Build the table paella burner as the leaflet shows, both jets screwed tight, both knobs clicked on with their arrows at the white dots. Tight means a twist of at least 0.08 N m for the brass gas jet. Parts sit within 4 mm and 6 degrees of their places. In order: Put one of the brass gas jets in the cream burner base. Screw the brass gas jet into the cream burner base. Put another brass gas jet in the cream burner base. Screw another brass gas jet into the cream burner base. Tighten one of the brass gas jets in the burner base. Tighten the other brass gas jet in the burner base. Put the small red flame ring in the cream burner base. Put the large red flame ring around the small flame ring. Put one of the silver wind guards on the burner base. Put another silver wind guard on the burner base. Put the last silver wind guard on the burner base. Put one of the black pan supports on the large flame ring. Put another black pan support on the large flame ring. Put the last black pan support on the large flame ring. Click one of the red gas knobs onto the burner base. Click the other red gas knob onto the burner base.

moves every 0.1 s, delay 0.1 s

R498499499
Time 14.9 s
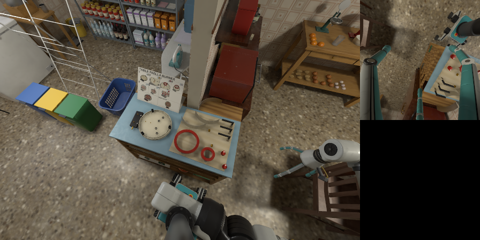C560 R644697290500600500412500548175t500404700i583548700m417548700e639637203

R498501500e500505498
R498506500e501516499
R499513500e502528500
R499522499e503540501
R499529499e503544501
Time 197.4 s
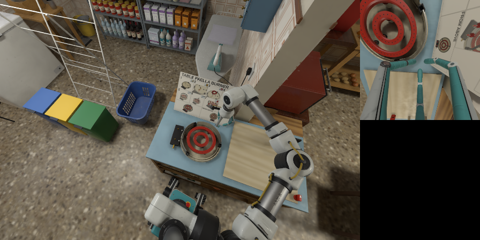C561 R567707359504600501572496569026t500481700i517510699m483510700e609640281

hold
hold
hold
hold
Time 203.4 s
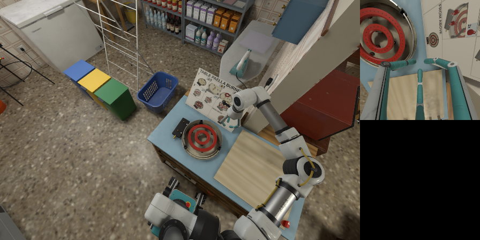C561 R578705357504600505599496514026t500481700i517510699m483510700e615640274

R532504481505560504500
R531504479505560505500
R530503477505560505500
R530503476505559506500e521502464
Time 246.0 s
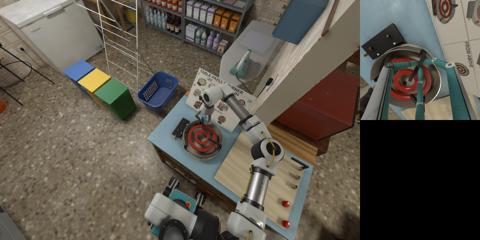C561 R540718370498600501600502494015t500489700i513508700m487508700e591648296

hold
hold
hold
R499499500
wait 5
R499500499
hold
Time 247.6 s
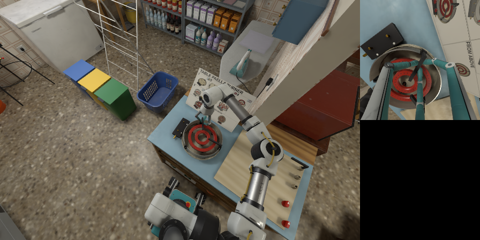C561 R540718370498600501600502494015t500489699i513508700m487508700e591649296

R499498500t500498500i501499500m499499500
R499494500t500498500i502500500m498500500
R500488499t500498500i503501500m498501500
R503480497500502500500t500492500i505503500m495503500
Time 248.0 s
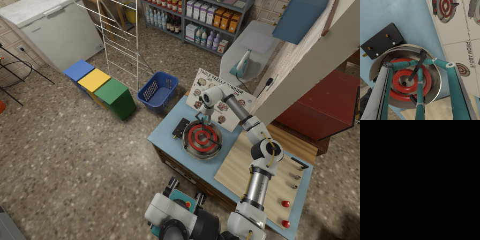C561 R540718370498600501600502494019t500487700i514509700m485509700e591649296

R509476494500504500500t500491500i505503500m495503500
R522478488500510499500i502501500m497501500
R536484481500516499500t500498500
R552491473499523499500m501499500
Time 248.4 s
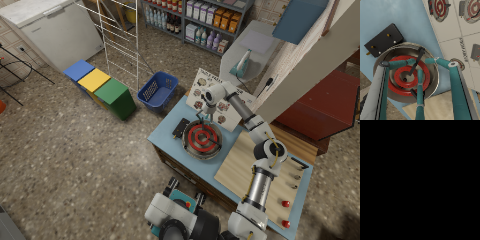C561 R543712369498600501599502490032t500478700i519512700m480512700e594645294

R564495467499527500500
R571497463499531500500
R573497461499532500500
R574497461498533499500
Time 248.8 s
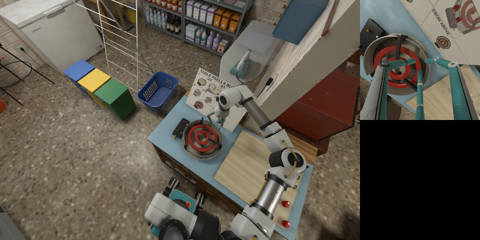C561 R562710360499600501593502463031t500478700i519511700m481511700e608645282

R574497461498533499500
R574497461498533499500
R574497461499533499500
R575497461499533499500
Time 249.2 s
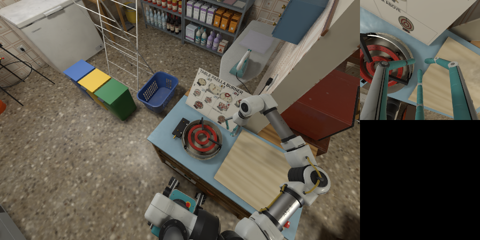C561 R585709347499600500574501432031t500478700i519511700m481511700e622645266

R575498461499533499500
R575498461499533499500e522498450
R575497461499533499500
R575497461499533499500
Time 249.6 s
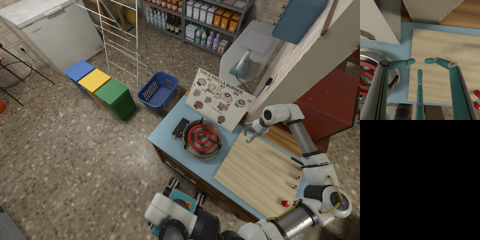C561 R609709335500600500544500410031t500478700i519511700m481511700e630645249

R574497461499533498500
R574497461499533498500
R575497461500533498500
R575497460500533498500
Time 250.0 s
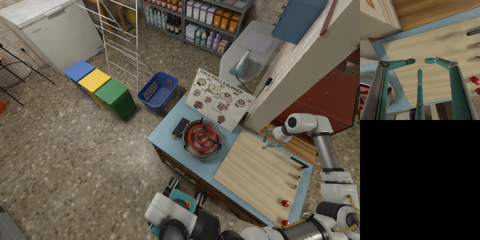C561 R633709323500600499509499400031t500478700i519511700m481511700e635645234

R575497460500533498500
R574497461500533498500
R573497462500533498500
R568499464500530499500
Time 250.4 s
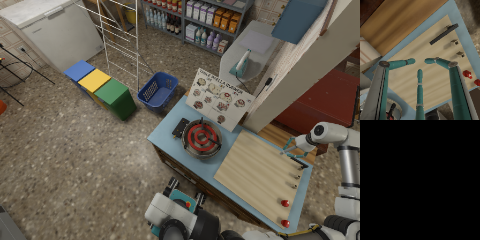C561 R658708310501600499473499404031t500478700i519511700m481511700e636646224

R560503468500527499500
R546507475500520498500
R531509483500514498500
R517507490500508498500
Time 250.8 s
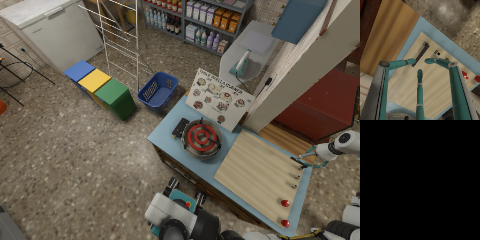C560 R678709299501600498445499417031t500478700i519511700m481511700e636646221

hold
hold
hold
hold
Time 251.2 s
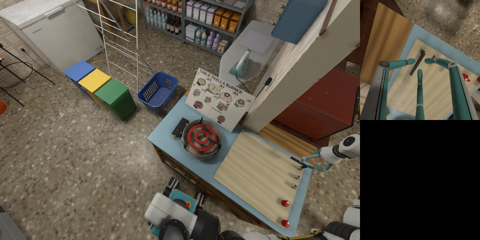C560 R683711297502600498439500421031t500478700i519511700m481511700e636647221

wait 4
R498497499
hold
hold
hold
R498498500
hold
hold
R497500500
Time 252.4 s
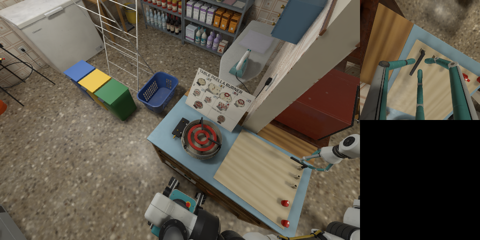C560 R682711297502600498439500421031t500478700i519511700m481511700e636647220

R497503500
R497509500e500501502
R498513500
R498516500
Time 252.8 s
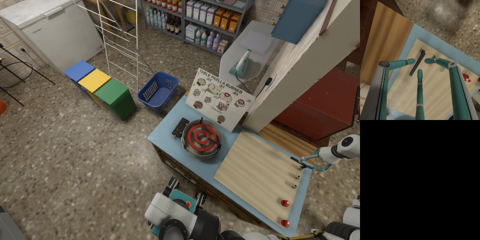C560 R682713297502600498439500421031t500478700i519511700m481511700e636647220

R498517499
R499515499
R499511499
hold
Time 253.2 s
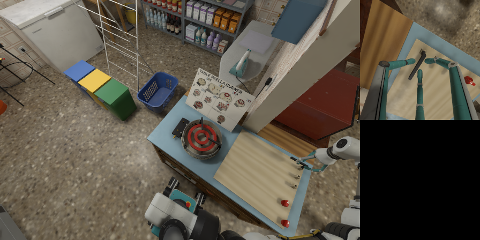C560 R682719297502600498439500421031t500478700i519511700m481511700e636648220

hold
hold
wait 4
Rt500511499i495497500m506497500
hold
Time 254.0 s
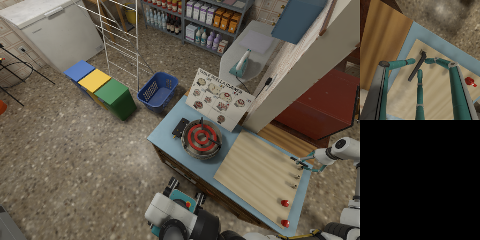C560 R682720297502600498439500421031t500478700i519511700m481511700e636649220

Rt500511498
Rt500511498
Rt500513496i498498499m501498499
Ri497497499m502497498
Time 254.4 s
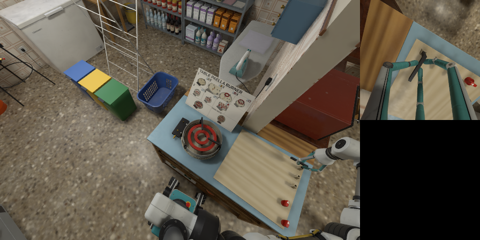C561 R682720297502600498439500421017t500489698i514509700m486509700e636649220

Ri496495498m502494497
Ri496493498m502492497
Ri495491498m502490498
Ri495489498m503489498
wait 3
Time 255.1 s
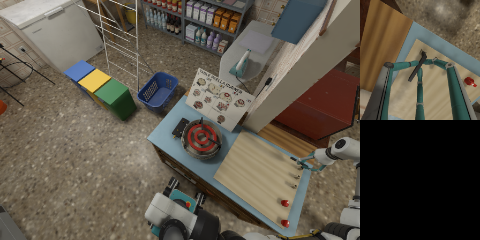C560 R682720297502600498439500421015t500490699i513508700m486508699e636649220

R498493499
R498486499
R498474500
R496463500500499500500
R490459501500495501500
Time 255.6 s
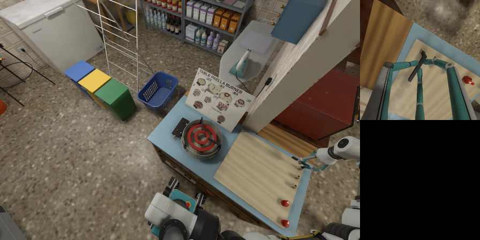C560 R682716297502600498439500421015t500490699i513508700m486507699e636648220

R482462503500488501500
R467470506499478501500
R453479509499468501500
R440486511499458501500
